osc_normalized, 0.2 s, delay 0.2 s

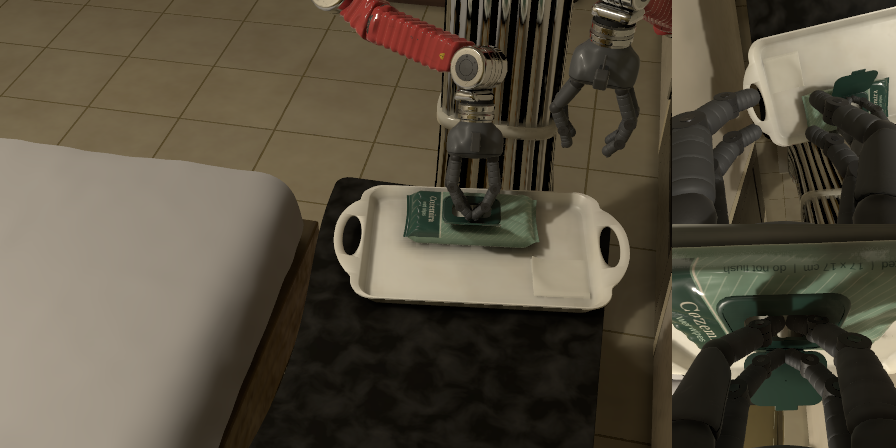R 530 11 50, 49 7 -87, -14 99 0, 0, tips 18 -6 147, 18 10 147, -18 6 148, -18 -4 148. L 598 181 270, 17 -5 -98, -9 -100 3, 42, tips 18 29 146, 18 -29 147, -18 -29 147, -18 29 147. Camera 1809 151 1114, -73 -22 -65, -25 97 -4

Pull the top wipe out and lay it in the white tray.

[0.004, 0.002, 0.096, 0.000, 0.000, 0.000, 1.00, 0.000, 0.000, 0.000, 0.000, 0.000, 0.000, 0.000, 0.000, 0.000, 0.000, 0.000, 0.000, 0.000, 0.000, 0.000, 0.000, 0.000, 0.000, 0.34, 0.000, 0.000, 0.000, 0.000, 0.000, 0.000, 0.000, 0.000, 0.000, 0.000, 0.000, 0.000]
